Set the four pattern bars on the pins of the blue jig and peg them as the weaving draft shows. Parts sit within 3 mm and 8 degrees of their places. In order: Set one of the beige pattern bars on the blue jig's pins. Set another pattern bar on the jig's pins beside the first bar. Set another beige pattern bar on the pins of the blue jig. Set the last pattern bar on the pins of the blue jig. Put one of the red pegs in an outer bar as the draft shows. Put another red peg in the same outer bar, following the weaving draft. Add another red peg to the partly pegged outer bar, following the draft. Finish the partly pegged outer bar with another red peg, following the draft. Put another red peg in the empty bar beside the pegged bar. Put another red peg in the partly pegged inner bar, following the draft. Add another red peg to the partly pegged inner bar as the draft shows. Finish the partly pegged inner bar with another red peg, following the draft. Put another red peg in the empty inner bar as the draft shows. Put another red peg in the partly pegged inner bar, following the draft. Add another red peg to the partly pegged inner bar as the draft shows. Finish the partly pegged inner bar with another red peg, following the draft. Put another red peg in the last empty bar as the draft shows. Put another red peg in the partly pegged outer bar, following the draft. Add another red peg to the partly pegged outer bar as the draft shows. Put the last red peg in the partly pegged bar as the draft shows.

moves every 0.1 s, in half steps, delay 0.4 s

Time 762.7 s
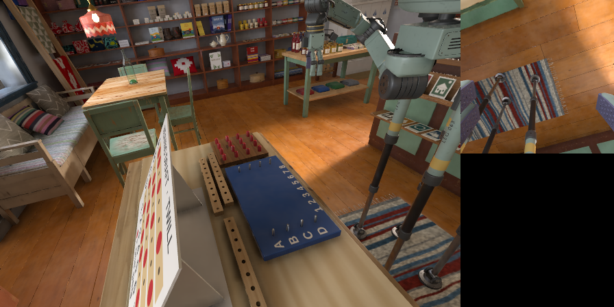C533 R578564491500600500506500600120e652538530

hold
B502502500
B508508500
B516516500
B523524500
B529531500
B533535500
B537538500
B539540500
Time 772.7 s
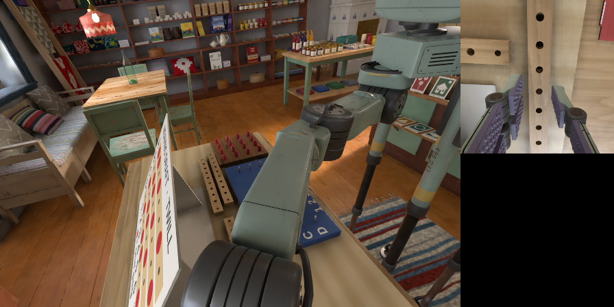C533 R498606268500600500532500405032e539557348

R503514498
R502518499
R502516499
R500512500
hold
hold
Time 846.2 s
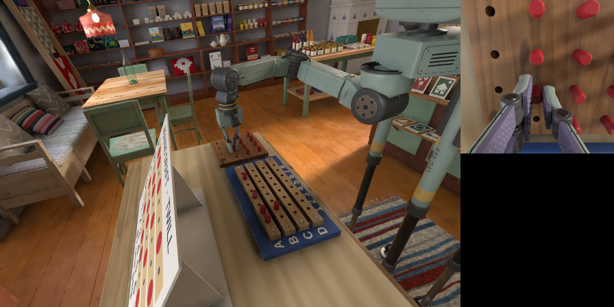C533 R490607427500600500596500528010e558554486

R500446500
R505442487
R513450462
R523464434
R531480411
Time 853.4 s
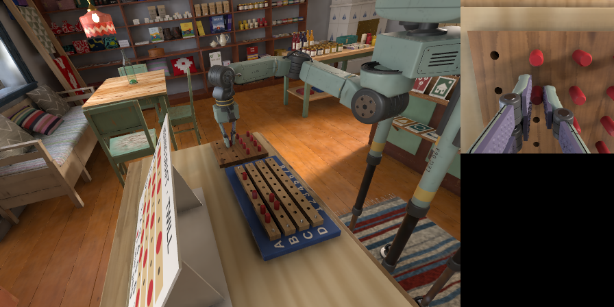C533 R487607437500600500596500528012e561555488

R500492500
R500478500
R500462500
R500448500
R505444487
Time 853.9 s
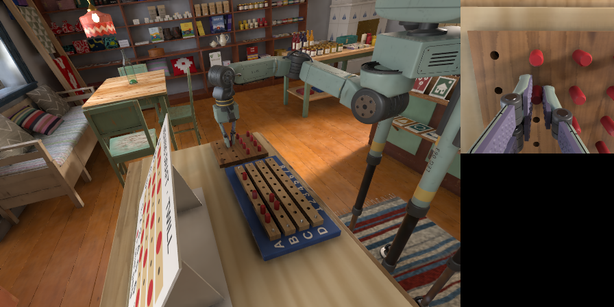C533 R487607437500600500596500528010e561555488

R511448466
R520462440
R529478415
R536492403
R537498398
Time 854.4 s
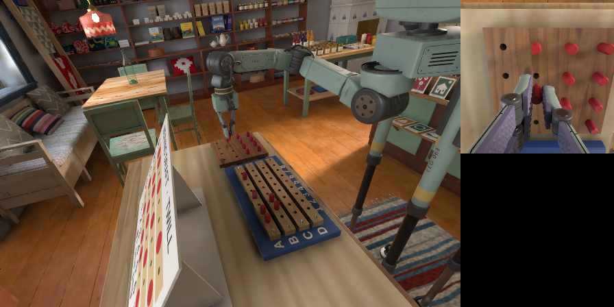C533 R488596435500600500596500528010e561550486

R537500398
R536500396
R535500399
R537500398
R535500399
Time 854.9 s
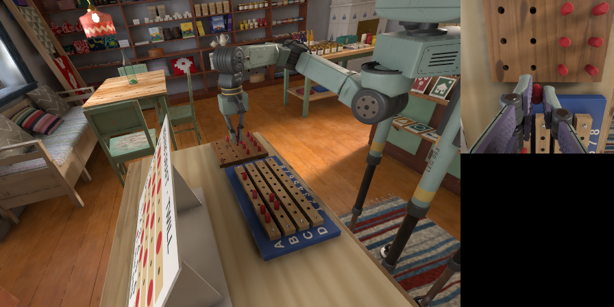C533 R496591412500600501596500528010e555544481

R536500400
R534506404
R533516410e445520441
R525524430e451534453
R513528462
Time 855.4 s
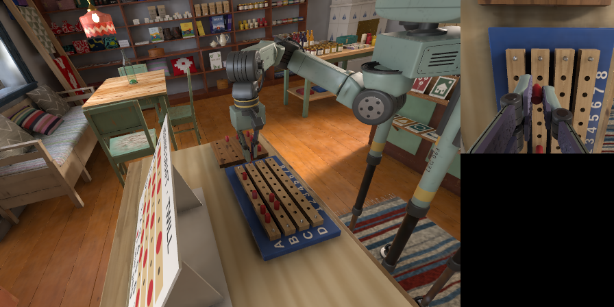C533 R505591385500600501596500528010e543539468

R504522488
hold
hold
hold
hold
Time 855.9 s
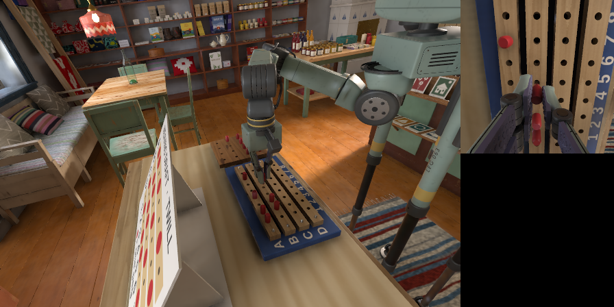C533 R512596367500600500596500528010e531541455

R500506500
R501510502
R501516502
R498518501
R500520500
R500524500
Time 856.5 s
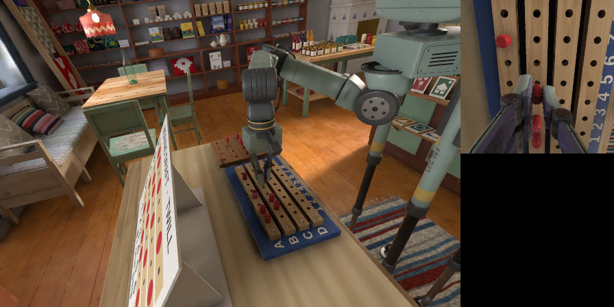C533 R512598367500600500596500528010e531542455

R500528500
R500528500
R500522500
hold
hold
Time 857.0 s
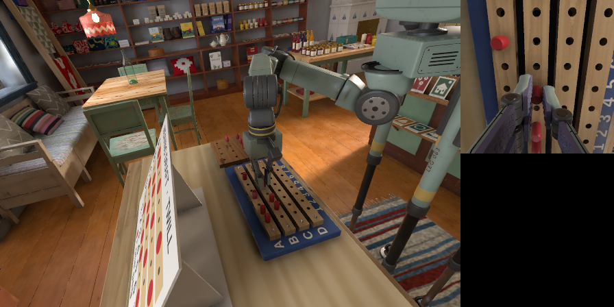C533 R512602367500600500596500528010e531544455

R500510500500500500510
R500502500500500500512
R500500500
R501494502
hold
R500496500
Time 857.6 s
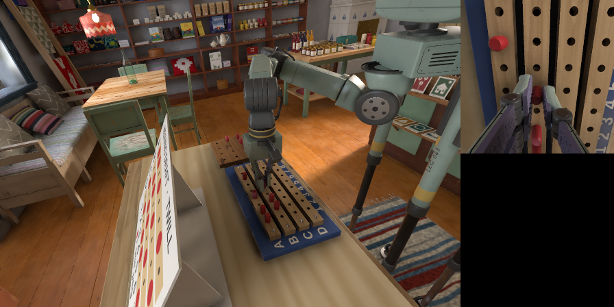C533 R512603367500600500596500528011e531544456

R499486498
R497472502
R493462519
R486460541
R475472570
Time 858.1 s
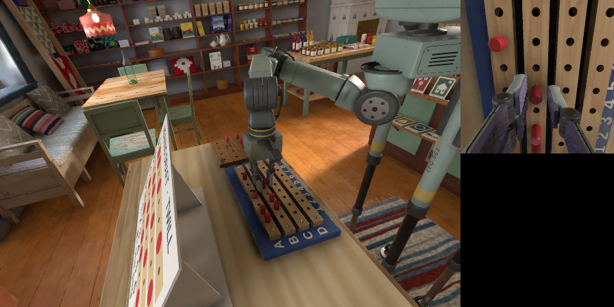C533 R512602367500600500596500528022e531544456

R468486592
R465496601
R465498601
R465500601502500499500
R463502605
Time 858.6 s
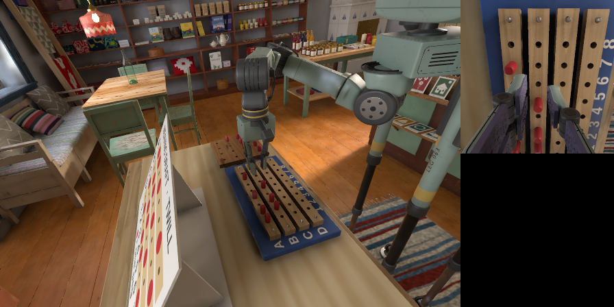C533 R509594375499600500596501528022e536542462

R464502604
R464500604
R465500601e545496530
R464500604e546482525
R463502602e538488520
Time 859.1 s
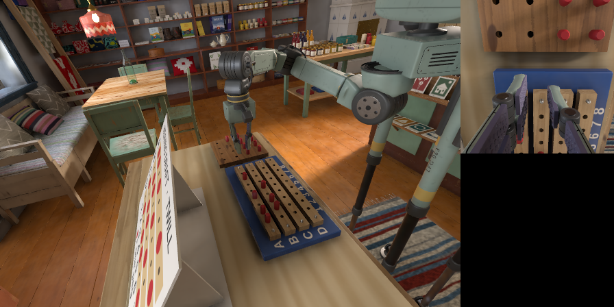C533 R498593406500600499596500528022e549547477

R465506598
R467522590
R473538578
R484548547
R493548519
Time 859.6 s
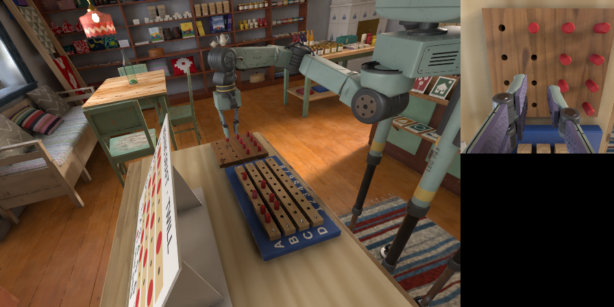C533 R489593433500600499596500528022e560547485

R498542504
R500532500
R499516498
R501506497
hold
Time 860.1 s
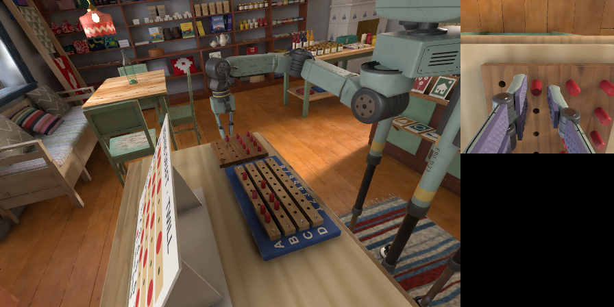C533 R484603447500600500596500528022e563554489

hold
R500500500500500500477
hold
hold
hold
hold
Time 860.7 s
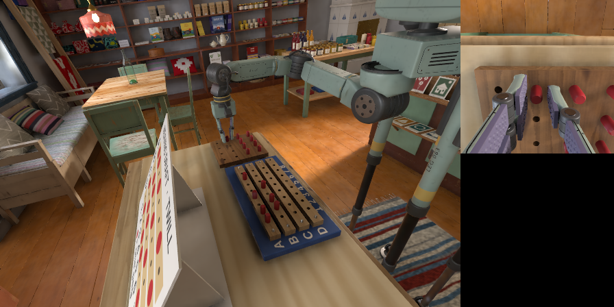C533 R484607447500600500596500528022e564556489

hold
hold
hold
R500496500
R500486500
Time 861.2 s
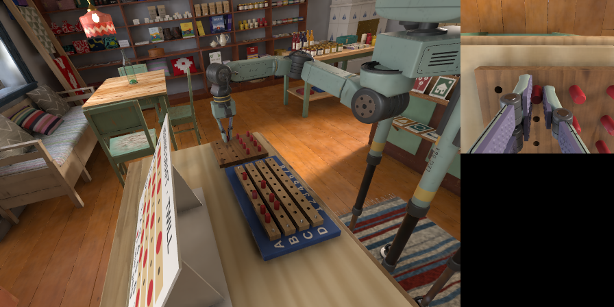C533 R484607447500600500596500528011e564556489

R500470500
R500454500
R501442497
R509446477
R516454453
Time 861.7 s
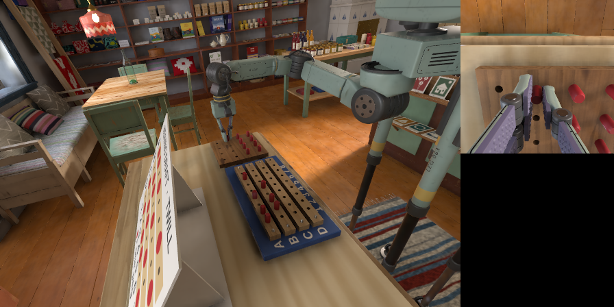C533 R484606447500600500596500528010e564555489

R527472426
R534486407
R537496398
R539498397
R538500399
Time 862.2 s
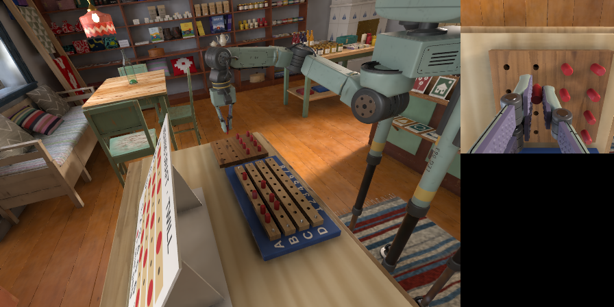C533 R486593442500600500596500528010e563548487

R536500400
R535502399
R537502398
R536510403
R530520419
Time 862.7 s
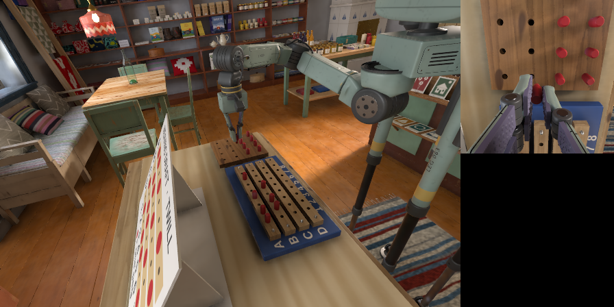C533 R496591416500600501596500528010e556543481

R519528446
R509526477
R501516494
hold
R500502500
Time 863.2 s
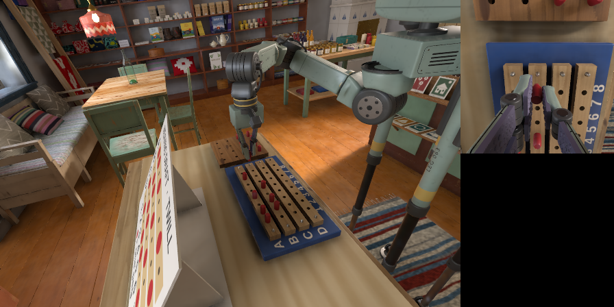C533 R505593390500600501596500528010e545540471

hold
hold
R500504500
R502508499
R502514499
R499518498
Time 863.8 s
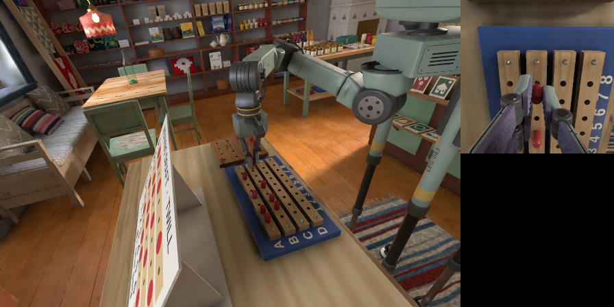C533 R506597387500600500596500528010e543541470

R499522498
R500526500
R500526500
R500528500
hold
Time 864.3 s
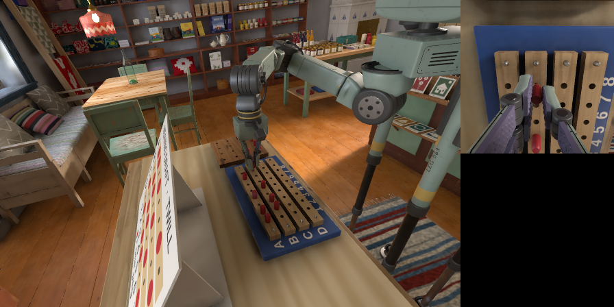C533 R506600387500600500596500528010e543542470

R500520500
hold
hold
R500510500499500498510
R500502500499500498512
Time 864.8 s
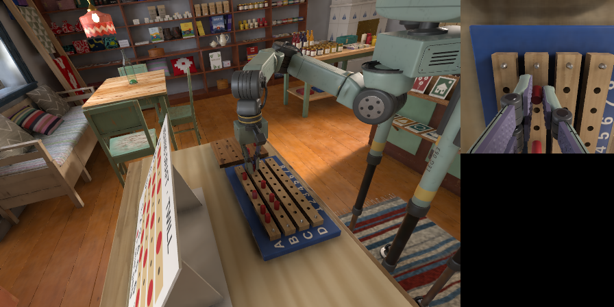C533 R506602387499600500596501528010e542543470

R500498500500500500500
hold
R500496500
R498496501
R500486500
R499474503
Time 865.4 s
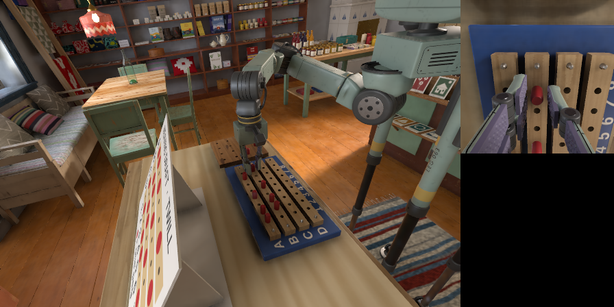C533 R506603387500600500596500528022e542543470

R498466516
R498464533
R497472563
R493482587
R492496599
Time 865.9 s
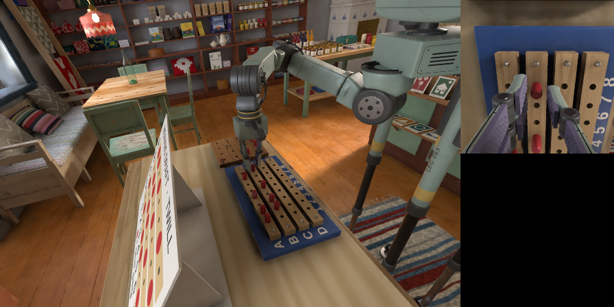C533 R506599388500600500596500528022e543542470

R492508599
R493528587
R497544567
R497548538
R498546516
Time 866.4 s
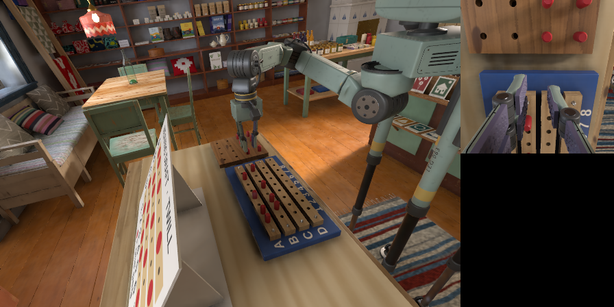C533 R504594408500600499596501527022e554543480

R499536503
R500528500
R502514499
hold
R500500500
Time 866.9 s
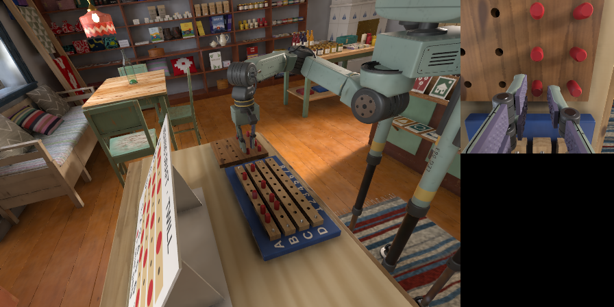C533 R504603420500600499596500528022e563550488

hold
R500500500500500500477
hold
hold
hold
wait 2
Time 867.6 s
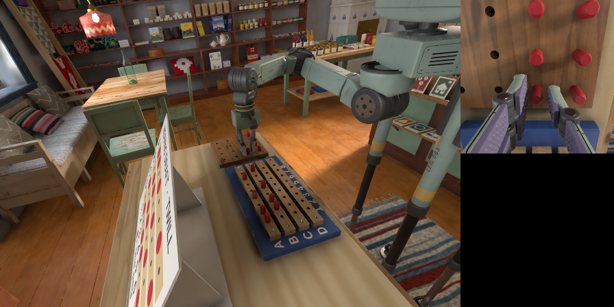C533 R504607420500600500596500528022e563552488

hold
hold
R500498500
R500488500
R498472501
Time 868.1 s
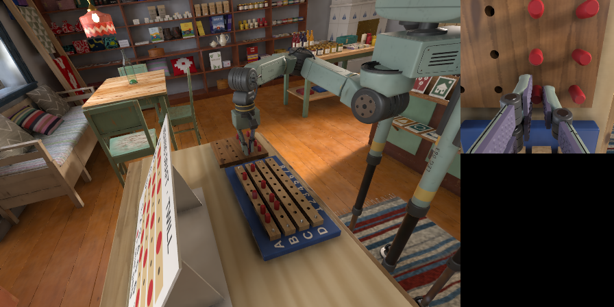C533 R504607420500600500596500528011e563552488

R498456501
R501446497
R507446481
R512454461
R521470435
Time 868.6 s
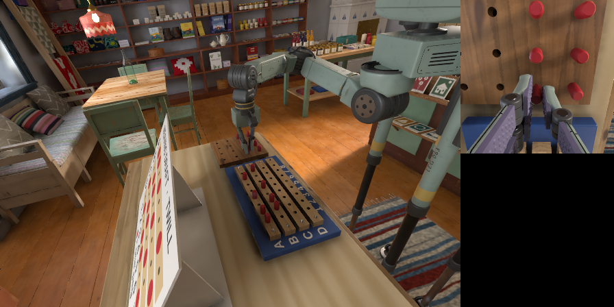C533 R504604420500600500596500528010e563551488

R526484414
R530492402
R532498401
R532502401
R532502401e439494442
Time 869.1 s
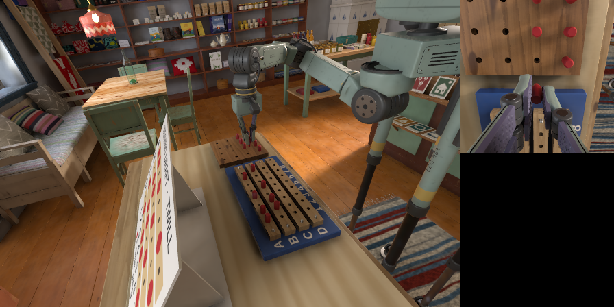C533 R506592412500600500596500528010e560543484

R532500401e433508437
R532500401e437502429
R530500402e446492423
R531500399e438510416
R532500401e442512411
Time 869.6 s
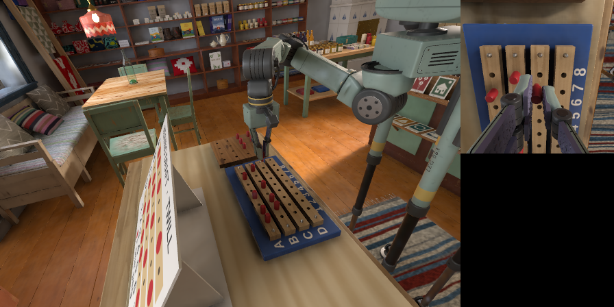C533 R514591386500600500596500528010e545538470

R531504404
R529512410
R523520424
R515526451
R507526478
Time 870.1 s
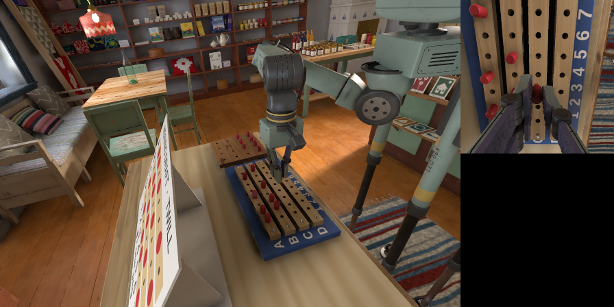C533 R523591359500600500596500528010e529539449

R501516497
hold
R500500500
hold
R500500500
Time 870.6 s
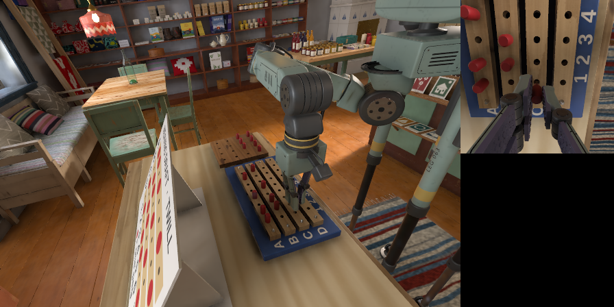C533 R528597343500600500596500528010e523538433

R498504501
R498510501
R500516500
R500518500
R501520502
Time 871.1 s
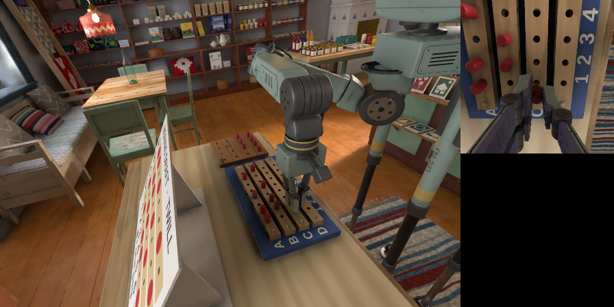C533 R528597343500600500596500528010e523538433

R500524500
R500526500
R500526500502500499500
R500522500
hold
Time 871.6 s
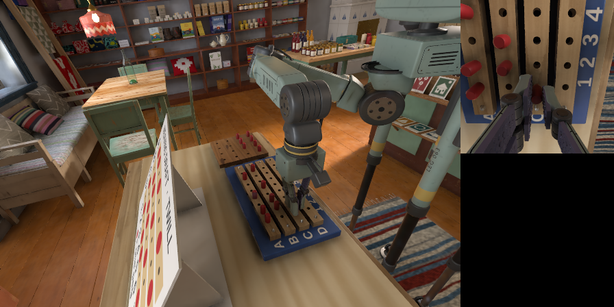C533 R528600343500600500596500528010e522540433

hold
R500510500502500499510
R500502500502500499512
R500500500
R501494502
hold
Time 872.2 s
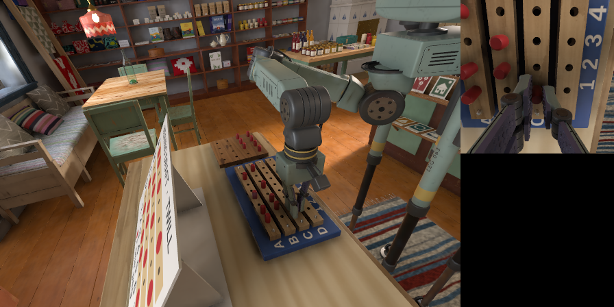C533 R528602343500600500596500527010e522540433

R500498500
R500488500
R499474503
R494464516
R488462535
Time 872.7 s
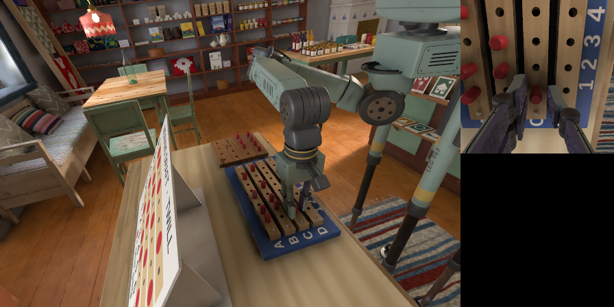C533 R528602343500600501596500527022e522540433

R479472565
R474484586
R470494598
R468500602500500500500
R468502599
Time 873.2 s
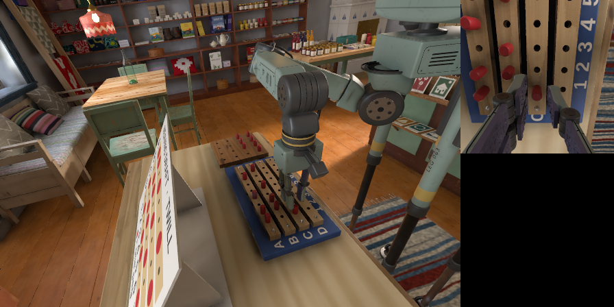C533 R527595346500600500596500527022e524538436

R468500599
R468500602
R468500599
R468500599
R468500599
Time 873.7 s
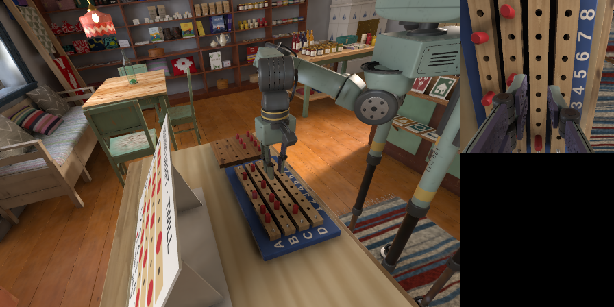C533 R519593371500600500596500527022e535542460

R468502599e564494548
R468502599e565488543
R470502598e556504537
R470508598
R471524590
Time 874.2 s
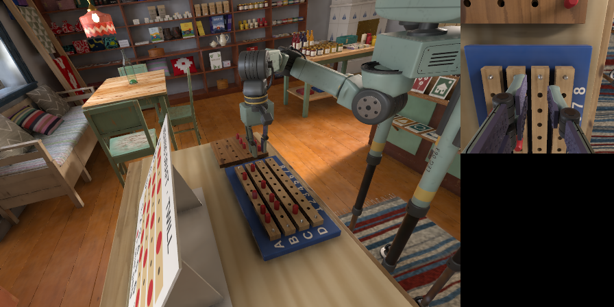C533 R510593398500600499596500527022e549549478

R478540571
R486548541
R494546516
R499540503
R502530499500500500500
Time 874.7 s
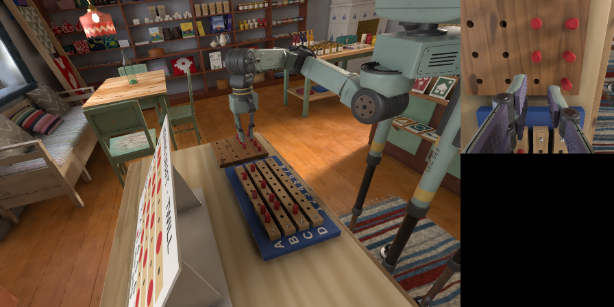C533 R503596424500600500596500527022e564551488

R500516500
R499506498
hold
hold
R500498500500500500477
